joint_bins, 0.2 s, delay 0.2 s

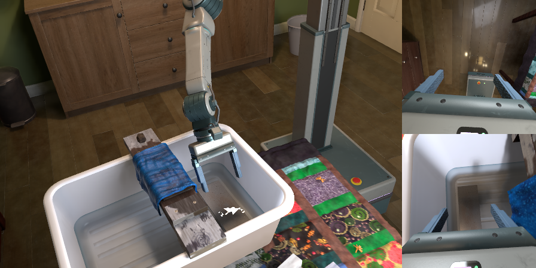R joints -11 55 65 -98 41 -41, 447 -706 839, 50 5 -87, 11 -99 1, 94. L joints 48 0 67 0 -115 0, 724 239 1077, 0 0 -100, 0 -100 0, 110. Torso joints 912. Camera 1142 -965 1595, -75 23 -62, 36 93 -8

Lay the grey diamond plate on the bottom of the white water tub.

112 148 139 143 117 137 217 128 128 128 128 128 128 255 128
